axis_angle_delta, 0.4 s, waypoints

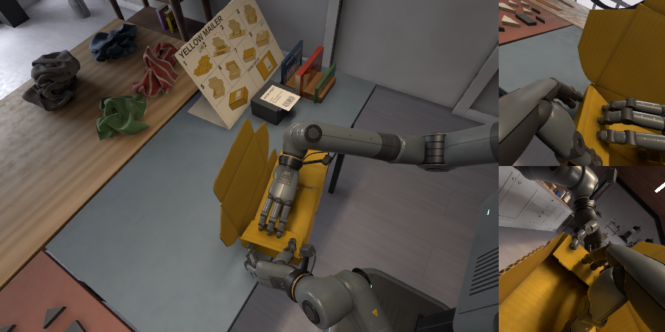R 490 19 42, 0 44 -90, -21 88 43, 96, tips 17 -17 120, 30 110 121, 6 112 122, -18 111 119. L 465 110 63, 37 -69 -62, -75 -61 24, 91, tips 14 6 123, 29 -102 125, 6 -102 125, -18 -102 121. Base. Camera 329 303 794, 36 -42 -83, -85 -53 -10

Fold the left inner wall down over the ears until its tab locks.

right position: 0.0 -0.1 -1.1; rotation: -0.59 0.66 -0.46 1.1; thumb: 0.4 -0.8 -0.4; index: 0.0 0.0 0.0; middle: 0.0 -0.2 0.1; ring: 0.0 0.0 0.0
left position: 0.0 0.7 0.7; rotation: -0.44 0.53 -0.73 14.3; gripper: 9.0; thumb: 0.1 0.2 0.0; index: -0.1 0.8 0.2; middle: 0.0 0.0 0.0; ring: 0.0 0.0 0.0
base: 0.0 0.0 -0.1
